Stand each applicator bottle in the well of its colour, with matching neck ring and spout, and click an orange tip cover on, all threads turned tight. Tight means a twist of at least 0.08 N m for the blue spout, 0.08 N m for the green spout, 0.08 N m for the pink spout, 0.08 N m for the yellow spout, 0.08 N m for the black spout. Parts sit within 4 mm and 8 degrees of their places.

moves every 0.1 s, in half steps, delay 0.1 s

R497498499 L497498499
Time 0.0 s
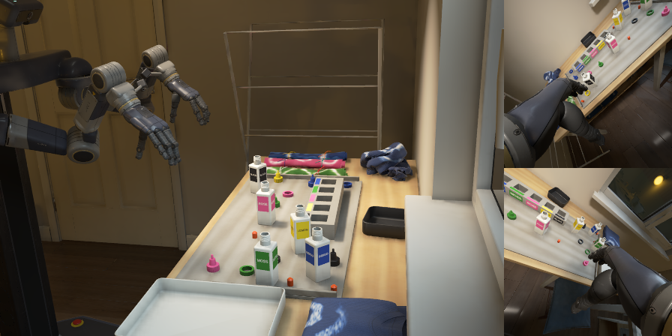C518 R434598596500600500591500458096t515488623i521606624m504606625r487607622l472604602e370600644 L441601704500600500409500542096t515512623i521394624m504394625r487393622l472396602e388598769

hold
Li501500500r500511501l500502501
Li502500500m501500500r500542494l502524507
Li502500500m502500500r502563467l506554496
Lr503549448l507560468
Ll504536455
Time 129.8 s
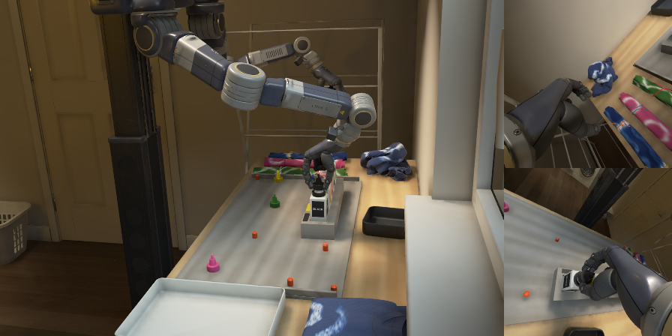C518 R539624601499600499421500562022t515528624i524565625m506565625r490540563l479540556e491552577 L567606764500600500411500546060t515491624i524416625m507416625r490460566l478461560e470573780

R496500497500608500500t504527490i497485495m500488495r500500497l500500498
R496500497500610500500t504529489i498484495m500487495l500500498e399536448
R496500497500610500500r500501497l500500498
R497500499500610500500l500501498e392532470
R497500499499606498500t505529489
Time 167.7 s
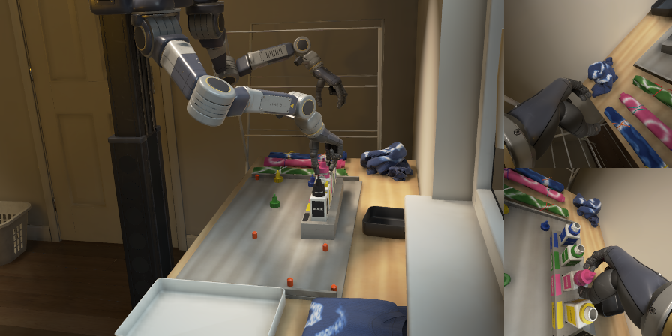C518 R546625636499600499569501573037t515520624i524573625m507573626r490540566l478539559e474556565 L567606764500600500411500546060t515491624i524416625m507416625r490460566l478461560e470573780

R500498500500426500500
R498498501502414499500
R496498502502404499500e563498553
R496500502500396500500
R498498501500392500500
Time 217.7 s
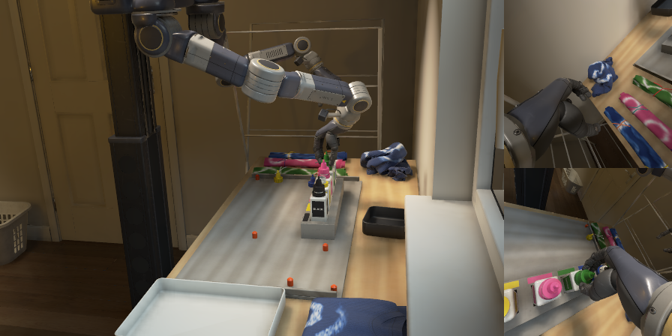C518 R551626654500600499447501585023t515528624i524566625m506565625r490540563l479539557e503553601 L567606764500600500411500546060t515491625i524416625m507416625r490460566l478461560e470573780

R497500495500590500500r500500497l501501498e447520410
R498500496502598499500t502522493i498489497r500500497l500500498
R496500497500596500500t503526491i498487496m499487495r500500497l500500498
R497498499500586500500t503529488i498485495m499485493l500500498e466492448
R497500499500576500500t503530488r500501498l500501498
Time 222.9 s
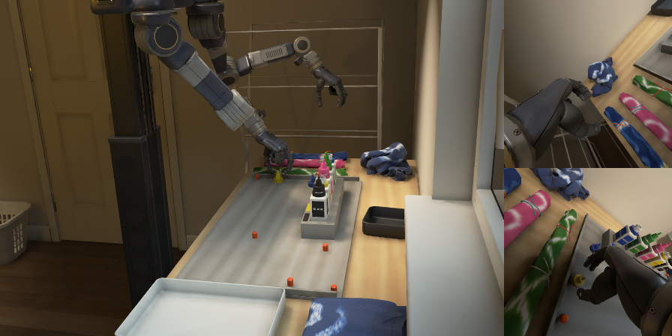C518 R515648709499600500592501461047t515516624i524578626m506578626r490540566l478539559e482580643 L567606764500600500411500546060t515491624i524416625m507416625r490460566l478461560e471573780

R497498499
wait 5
R497498499
hold
hold
hold
R496514497t500505500i500494500m500494500
R496530497499498498500
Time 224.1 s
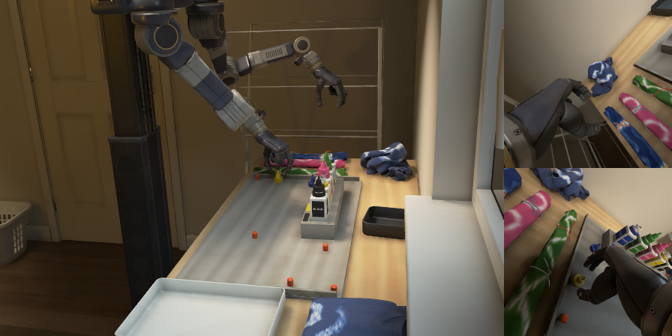C518 R515648709500600500592501461047t515516624i524578626m506578626r490540566l478539559e482580643 L567606764500600500411500546060t515491624i524416625m507416625r490460566l478461560e471573780

R497532499t500505500i500494500m500494500
R497526499t500504500i500494500m500494500
R497518499t500504500i500494500m500494500
R497512499t500505500i500494500m500494500
Rt500505500i500494500m500494500
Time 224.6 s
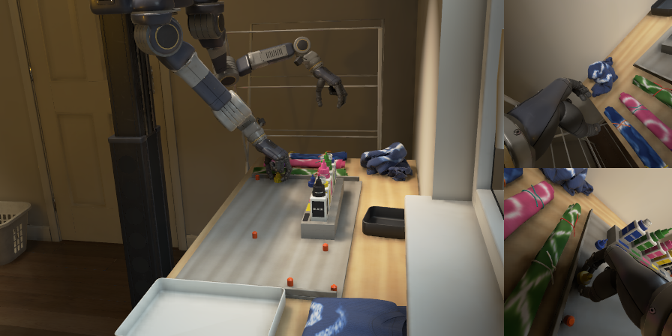C518 R515656709500600500593500462029t515524625i524567626m506567626r490540566l478539559e480581645 L567606764500600500411500546060t515491624i524416625m507416625r490460566l478461560e471573780

R496500497t501500500i500494500m500497500
Rt501505499i499498499m500498499
Rt501511497i499497498m500496497r500500498l500500498
Rt501517496i499495498m500494497r500500497l501500497
R499496498i499493498r500500497
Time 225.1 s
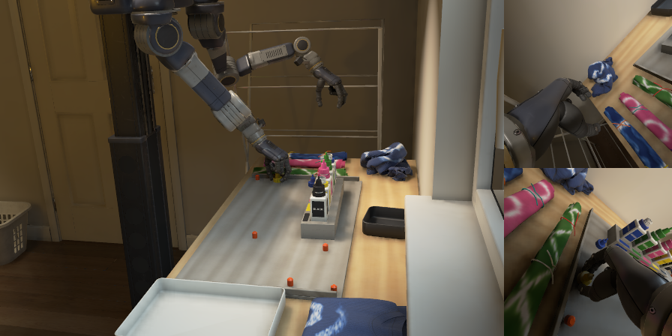C518 R514656709500600500592500462024t515526624i524565625m506564625r490540565l478539558e480581645 L567606764500600500411500546060t515491624i524416625m507416625r490460566l478461560e471573780

R500480496i499492498m500493498r500500497l501501498
R501458488r500500497l500500498
R508438467500496500500r500500497l500500498e522500451
R516424440500490500500e524504420
R523422418500486500500r500501497l500501498e514508401
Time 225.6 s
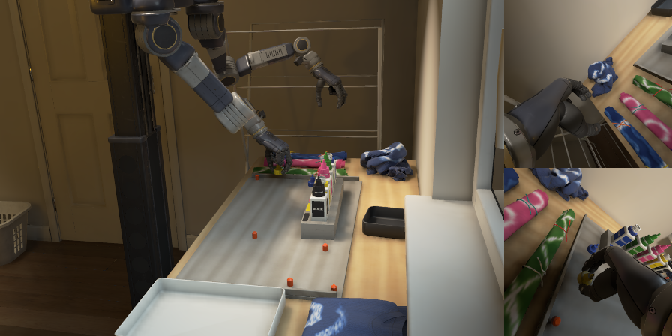C518 R516646704500600500593500464023t515526624i524564625m507564625r490540560l479540555e482582639 L567606764500600500411500546060t515491624i524416625m507416625r490460566l478461560e471573780

R526428406500484500500e503506395
R528434400500484500500e495502393
R527438399500484500500r499501498l500501498e489498395
R529444398498482501500e483492396
R531448394498482501500e477482397
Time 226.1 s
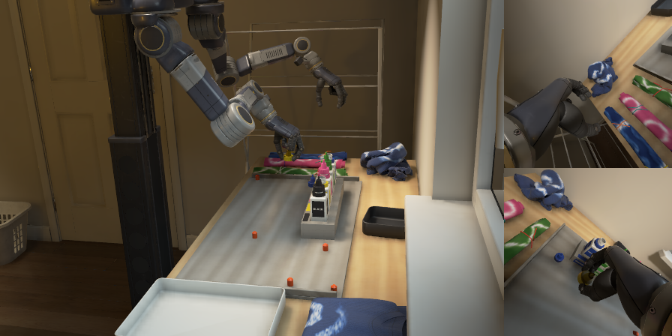C518 R523629681500600501597500477023t515526624i524564625m507564625r490541557l478541552e482583609 L567606764500600500411500546060t515491624i524416625m507416625r490460566l478461560e471573780

R532452391500484500500r500502499e472474397
R531458390500484500500e466470398
R532462387500482500500e460464404
R534466386500482500500e454458406
R533476384498482501500e452452415
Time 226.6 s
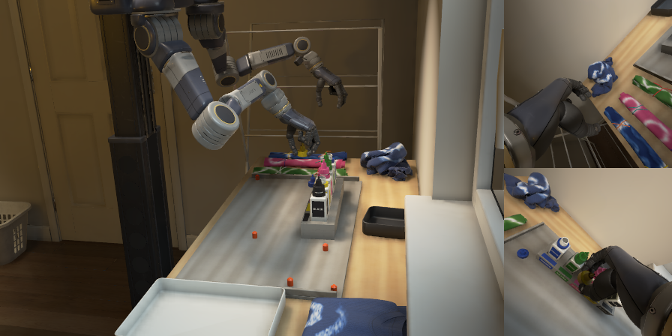C518 R532616652500600501600500494023t515526624i524564625m507564625r490543556l478542551e473576581 L567606764500600500411500546060t515491624i524416625m507416625r490460566l478461560e470573780

R531484385498482501500e447452424
R530502392499484498500e447458440
R526520406499486498500
R516532440500490500500
R506536472
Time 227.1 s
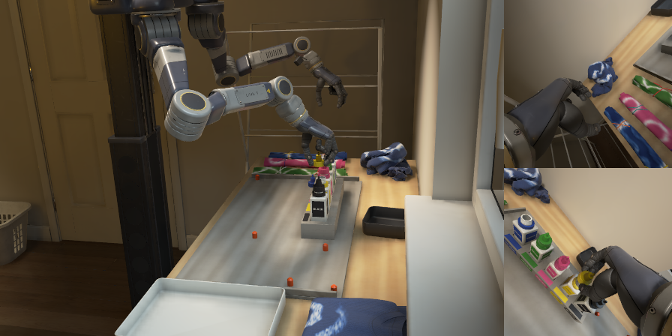C518 R541616621500600500599500511023t515526624i524564625m507564625r490543556l478542551e460564563 L567606764500600500411500546060t515491624i524416625m507416625r490460566l478461560e470573780

R500524491500498500500
hold
hold
hold
hold
R500502500502500499500t502522493i498489497m499490496r500500501
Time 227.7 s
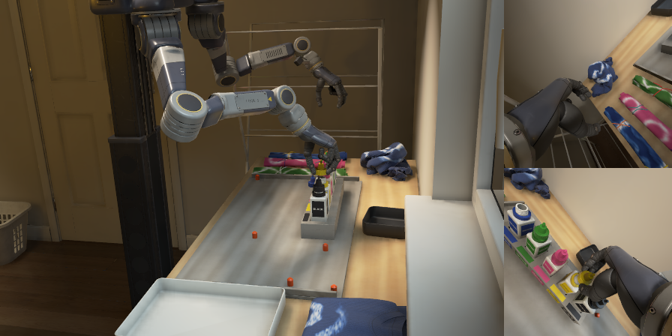C518 R542620619500600500599500513023t515526624i524564625m507564625r490543556l478542551e457565562 L567606764500600500411500546060t515491625i524416625m507416625r490460566l478461560e470573780

R501508502t503529490i497486495m499486494
R498512501i497485495
R497512499t503529490i497484495m500485494r500500499
R497510499t503530489
R497508499
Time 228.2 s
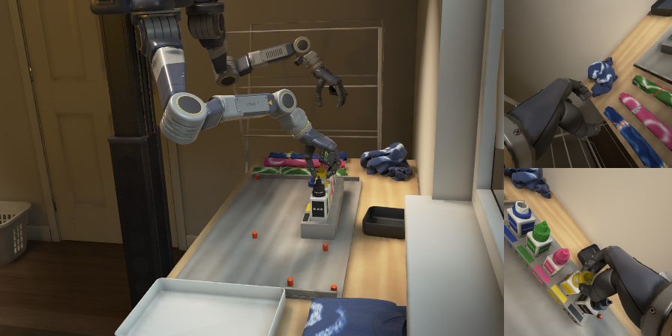C518 R542622619500600501599500513022t515527624i524564625m506563625r490543556l478542551e457566563 L567606764500600500411500546060t515491624i524416625m507416625r490460566l478461560e470573780

R499506498500504500500
R499502498500510500500
R498500501500522500500
R496498500500536500500e501530524
R496498500500558500500
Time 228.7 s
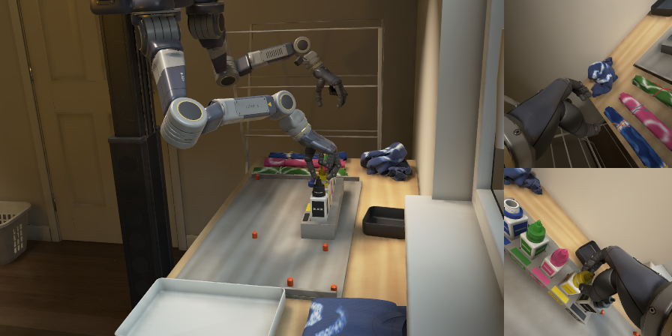C518 R542624619500600501600500501022t515527624i524564626m507564625r490543556l478542551e456569565 L567606764500600500411500546060t515491625i524416625m507416625r490460566l478461560e470573780

R497500499500580500500e526556563
R498500501500592500500
R497500499498594501500e555536577
R496500500498594501500
R496500500498588501500e561508567
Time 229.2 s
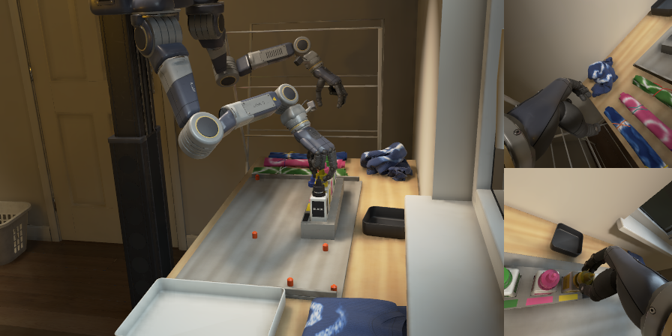C518 R542624619501600500571500430022t515527624i524563626m507564625r490543556l478542551e464582582 L567606764500600500411500546060t515491624i524416625m507416625r490460566l478461560e471573780

R496500500498554501500
R497498499500518500500
hold
hold
hold
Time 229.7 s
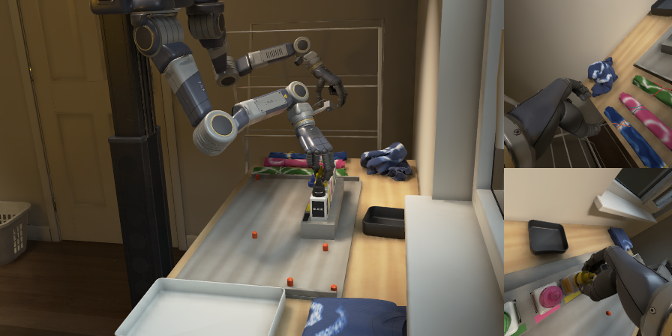C518 R542624619501600500544500410022t515527624i524563626m507564625r490543556l478542551e472583591 L567606764500600500411500546060t515491624i524416625m507416625r490460566l478461560e470573780

hold
Rt502516496i499492498m499493497
Rt500499500i500499500m500499500
Rt500499500i500501500m500501500
R497498499500492500500t500498500i499503500m501503500
R497500499500452500500t500498500i500504500m500504500
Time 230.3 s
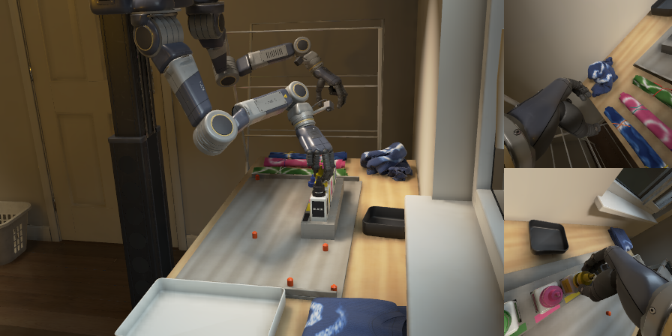C518 R542624619501600500545500411025t514524625i524564626m506564626r490543556l478542551e472583591 L567606764500600500411500546060t515491624i524416625m507416625r490460566l478461560e470573780

R498500496500412500500t500494500i500509500m500508500r500499502l500499501e441490433
R498498496500394500500t500495500i500507500r500497503l501497503
R496498497502390499500t500499500i500504500r500498506l501498505e442456413
R497498499502390499500r500499504
R497500499501392502500l500500502e485412413
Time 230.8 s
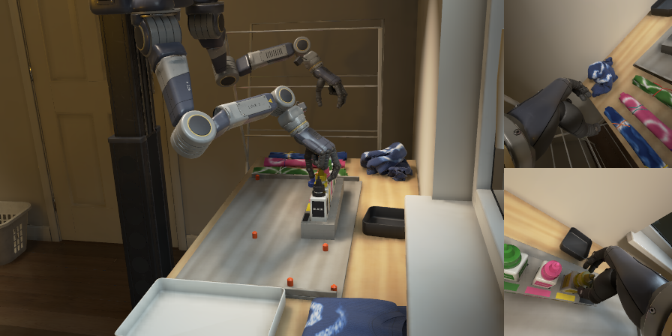C518 R542624619500600500594500467039t514519625i524573626m506573626r490540559l479539554e459578574 L567606764500600500411500546060t515491624i524416625m507416625r490460566l478461560e470573780

R497500499503408501500r500500502l500500502
R499498498502424499500
R499498498502430499500r500500502
R501496497502436499500r500500502l501500502
R503496496502442499500r500500502
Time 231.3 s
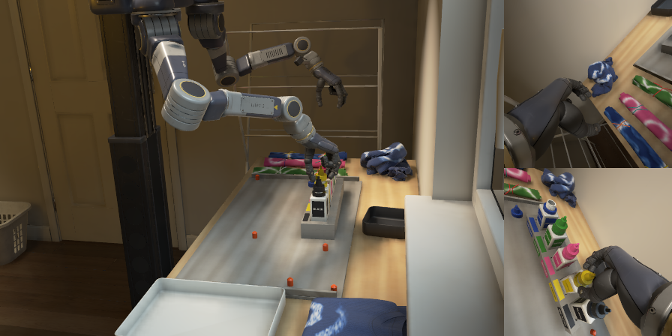C518 R542625619500600500587501548038t515520625i524573626m506573626r490540563l478539557e461555558 L567606764500600500411500546060t515491624i524416625m507416625r490460566l478461560e470573780

R502498499500440500500r500500502l500500502
R500498500500434500500l500500501
R498498501502428499500
R496498502502414499500e549518534
R496498502500400500500
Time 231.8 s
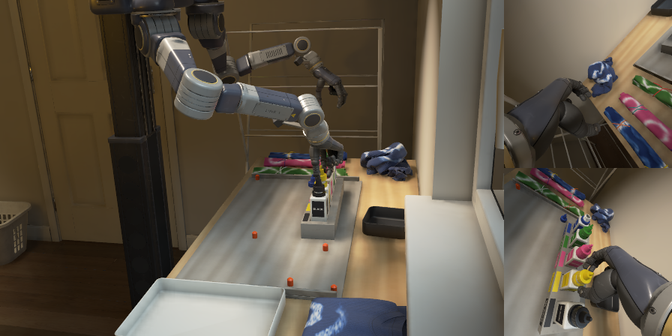C518 R542624619500600500551501586038t515520625i524573626m506573626r490540566l479539560e468552559 L567606764500600500411500546060t515491624i524416625m507416625r490460566l478461560e470573780

R499498503500394500500
R499500503500390500500e600480572
R498498501500390500500
R497496499500390500500
R495498498500390500500e576478596
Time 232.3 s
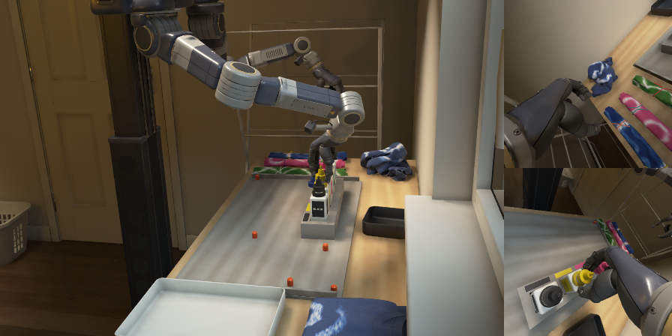C518 R543624619500600500449500586038t515520625i524573626m506573626r490540566l479539560e491550576 L567606764500600500411500546060t515491624i524416625m507416625r490460566l478461560e470573780

R495500498498398501500
R496498497497436499500
hold
R497500495500496500500
hold
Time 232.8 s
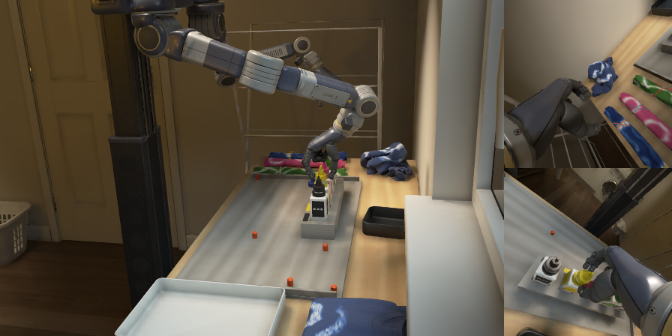C518 R542624620500600500406500533038t515520625i524573626m506573626r490540566l479539560e503546592 L567606765500600500411500546060t515491624i524416625m507416625r490460566l478461560e470573780

hold
hold
hold
R496500500
hold
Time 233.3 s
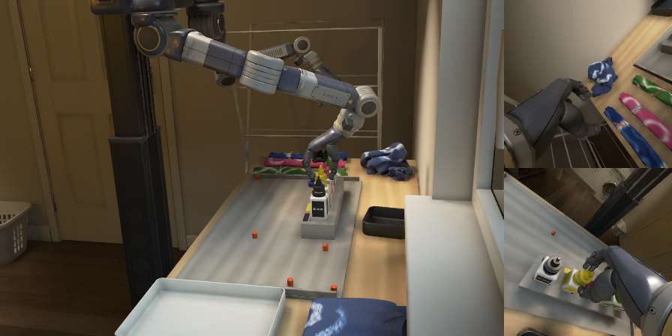C518 R543624619499600500405499532038t515520625i524573626m506573626r490540566l479539560e503546593 L567606764500600500411500546060t515491624i524416625m507416625r490460566l478461560e470573780

hold
hold
hold
R496498497499502498500t500505500i500494500m500495500
R495498496t500506500i500493500m500494500
Rt500506500i500493500m500494500
